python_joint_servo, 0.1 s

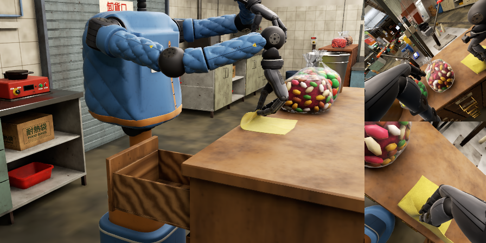R joints 74 12 -46 52 49 -105 26, 596 -168 1070, -57 0 -82, 82 1 -57, 0, tips 16 37 125, 24 48 124, 6 48 126, -13 47 121. L joints 99 29 -67 105 65 -103 67, 515 108 1273, 0 0 -100, -100 0 0, 96, tips 17 13 122, 29 -106 123, 6 -107 125, -18 -107 121. Torso joints 456. Camera 919 -1270 1328, -47 85 -25, 88 48 -1
right.servo_j([1.299, 0.204, -0.804, 0.901, 0.852, -1.832, 0.452])
right.gripper.move(0.000)
right.move_thumb(0.016, 0.037, 0.125)
right.move_index(0.024, 0.048, 0.124)
right.move_middle(0.006, 0.048, 0.126)
right.move_ring(-0.013, 0.047, 0.121)
left.servo_j([1.720, 0.509, -1.169, 1.826, 1.141, -1.789, 1.173])
left.gripper.move(0.096)
left.move_thumb(0.017, 0.013, 0.122)
left.move_index(0.029, -0.106, 0.123)
left.move_middle(0.006, -0.107, 0.125)
left.move_ring(-0.018, -0.107, 0.121)
torso.move(0.456)

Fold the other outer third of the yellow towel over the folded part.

right.servo_j([1.336, 0.154, -0.818, 0.741, 0.833, -1.762, 0.385])
right.move_thumb(0.018, 0.053, 0.119)
right.move_index(0.023, 0.041, 0.121)
right.move_middle(0.006, 0.045, 0.123)
left.servo_j([1.720, 0.509, -1.169, 1.827, 1.142, -1.790, 1.174])
